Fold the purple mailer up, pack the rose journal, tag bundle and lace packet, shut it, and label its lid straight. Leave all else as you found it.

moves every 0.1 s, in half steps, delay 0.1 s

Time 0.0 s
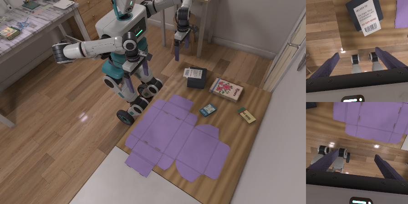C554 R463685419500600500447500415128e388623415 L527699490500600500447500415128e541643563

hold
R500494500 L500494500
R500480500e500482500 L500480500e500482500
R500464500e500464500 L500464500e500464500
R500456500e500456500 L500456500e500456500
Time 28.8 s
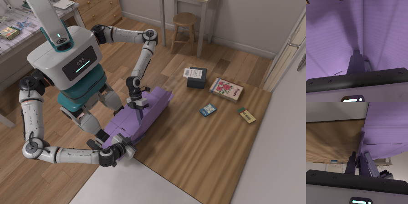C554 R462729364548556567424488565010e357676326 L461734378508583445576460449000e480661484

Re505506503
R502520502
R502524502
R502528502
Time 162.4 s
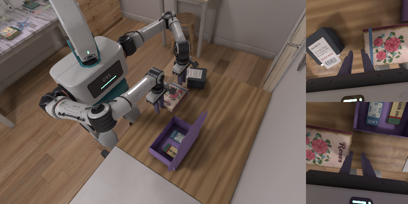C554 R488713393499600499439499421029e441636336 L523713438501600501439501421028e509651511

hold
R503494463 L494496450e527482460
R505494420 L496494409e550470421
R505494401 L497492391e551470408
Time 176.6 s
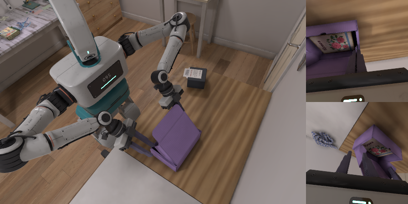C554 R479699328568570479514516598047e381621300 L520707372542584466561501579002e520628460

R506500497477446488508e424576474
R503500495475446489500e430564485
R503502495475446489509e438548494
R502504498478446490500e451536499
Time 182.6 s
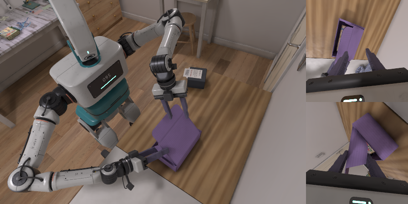C554 R492705333580534549443568546063e365665292 L508672352521595477592473472064e509614438

L461512455517542495500
L466518464513534495500
L473520475509524496500
L480520490506514497500
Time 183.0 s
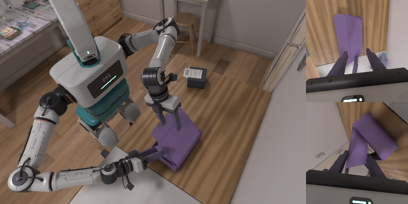C554 R492705333580534549443568546063e365665292 L500675343519597484578475443064e503616426

L482520503
L478530514500502500500
L475540519
L479552516
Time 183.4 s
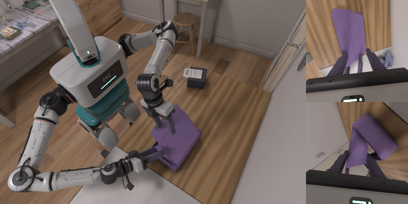C554 R492706333580534549443568546063e365665292 L496679344519597485576475439064e504617426

L488560511
L500564500
L511562492502500502492
L522554486503500506500
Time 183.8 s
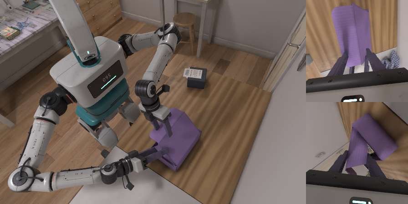C554 R492706333580534549443568546063e365666293 L494692345519597485575476439064e507622425

L525542483503500506473
R500498502500498502500 L523524483497498494500
R497498505 L513516491492498489500
L509512496492500491500
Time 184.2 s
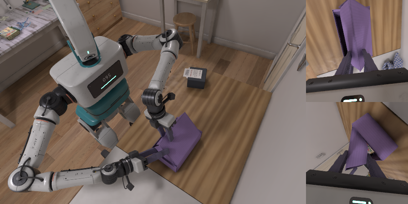C554 R492706332581534548443568546063e365665292 L497698342519597485576475439038e508625424

L506506499
hold
hold
R497498505500498500517
hold
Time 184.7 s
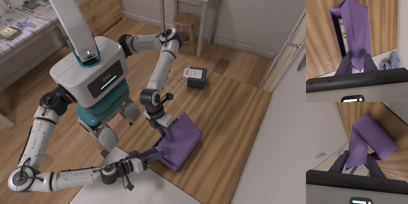C554 R492706332580534548443568546063e365665292 L498699342521596482575472440038e508625425

hold
hold
R500502500
hold
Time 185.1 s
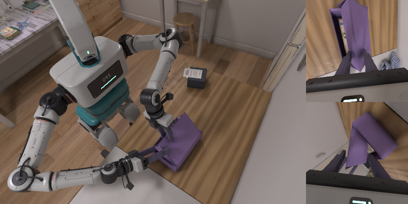C554 R492705333580534549443568546080e365665292 L498699342521596482575472440038e508625425

R495500495498498502500
R471488479488500511500
R452478465477502519500 L504506499499498496500
R453478468474500521500 L499516504491498487500e497486505
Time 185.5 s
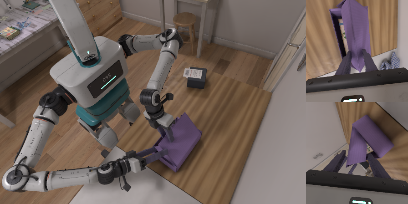C554 R486703329577544545438567540080e361657292 L498699342522596482575471440038e508625424

R462486475476500521500 L494528509484498479500
R468488480476500521500e491444506 L492532510481500475500
R469488479476500521500 L492532510481500475500
R469486479475500519500 L494532509481500475500
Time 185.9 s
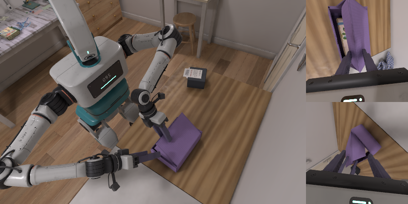C554 R479700325570561536429564529080e358647293 L496704344536589471569454444038e507622426

R467486478475500519500 L494534509481500475500
R467486478477500519500 L493534507481498477500
R472488481479500518500 L495530507484500483503
R484494489488500511500 L495518505500500498500
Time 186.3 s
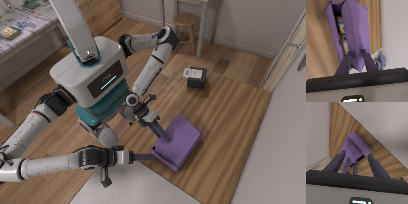C554 R472697320560576524420558519080e357640295 L494710345551575459559434453039e504621422

L497508505515500515505e506496509
R500500500 L497502505521500524500
L494498503519500525507
L494498501519500525500
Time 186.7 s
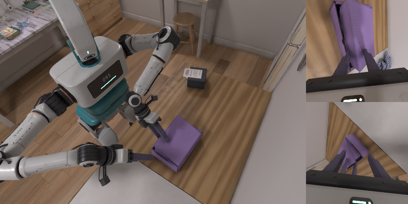C554 R470696319558579521419556517080e357638295 L493712347543584466565445447047e504621422

L494498503519502525522
L487502509519502525500
L480502514519500525524
L477502517519500523500
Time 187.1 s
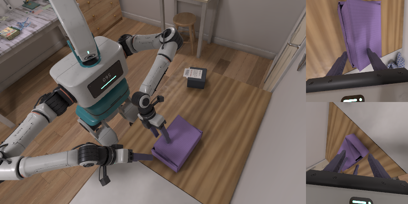C554 R470696319558579521419556517080e357638295 L490712349523595481574470440090e508625425

L479504516516500521500
L486514511511500512500
L491528508
L493534505
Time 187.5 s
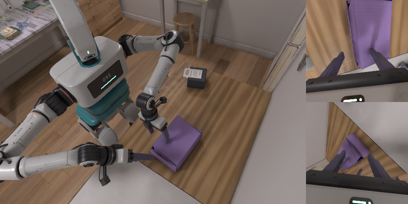C554 R470696319558579521419556517080e357638295 L487713351514598489576482438092e509628424

L495534505
L496532503500500502500
L498528502
L500518502
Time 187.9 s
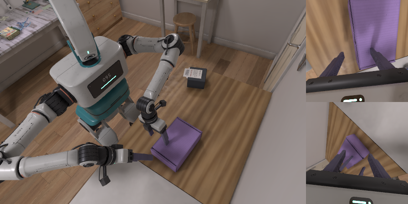C554 R470696319558579521419556517080e357638295 L486721352514598489576482438092e510632423

hold
hold
L500498502
L498470502
L498438500e492464512
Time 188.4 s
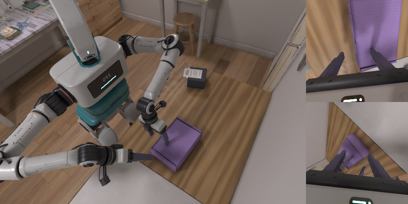C554 R470696319558579521419556517080e357638295 L486720352514598489576482438092e510630423

L500424500
L498432500
L500460500
hold
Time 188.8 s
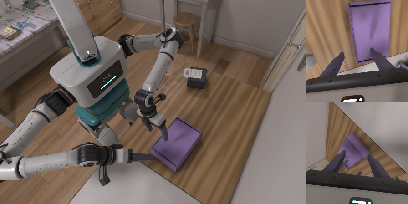C554 R470696319558579521419556517080e357638295 L485705352513598489576482438092e508624426

hold
hold
B498500500
B493500502
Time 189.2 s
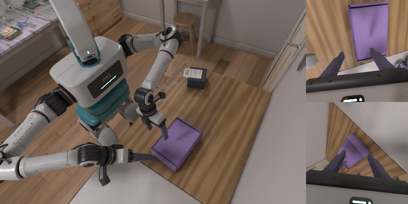C554 R470696319558579521419556517080e357638295 L486705352513598489576483438092e508624426

B484500505
B473500508
R498498502498500500500 B462500511
B453499514
